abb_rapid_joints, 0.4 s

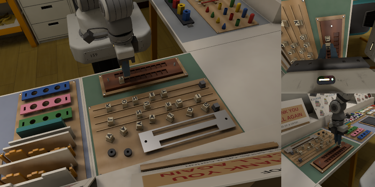R joints -9 10 136 0 34 99, 398 52 865, 0 0 -100, -100 0 0, 14. Torso joints 415. Camera 922 -12 1349, -64 13 -75, 26 96 -6
MoveAbsJ [-8.9,9.5,136.4,-0.3,34.3,99.3], vmax, fine, tool0;
g_MoveTo 13.7;
Set_torso [415.0];

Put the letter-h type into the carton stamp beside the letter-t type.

MoveAbsJ [-8.9,10.1,136.5,-0.4,33.5,99.2], vmax, fine, tool0;
g_MoveTo 0.0;
